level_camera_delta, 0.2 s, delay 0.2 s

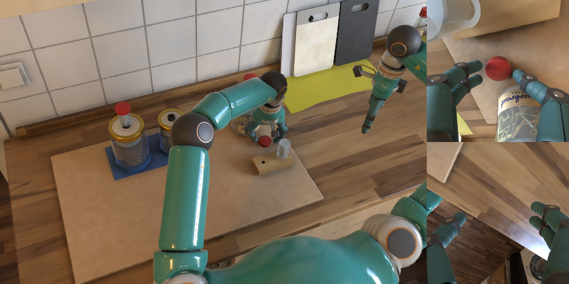R 434 822 780, 0 100 0, 47 0 88, 93, tips 0 -56 146, 12 54 146, -12 55 146. L 177 983 832, 4 99 10, -99 5 -11, 43, tips 0 30 145, 12 -30 146, -12 -30 147. Base. Camera 1021, 2 77 64, 100 -2 0

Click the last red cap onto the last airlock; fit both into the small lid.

R500500500500500500501i500501500m500500500 L500510500500500500476t500493500i500508500m500508500 B500500500
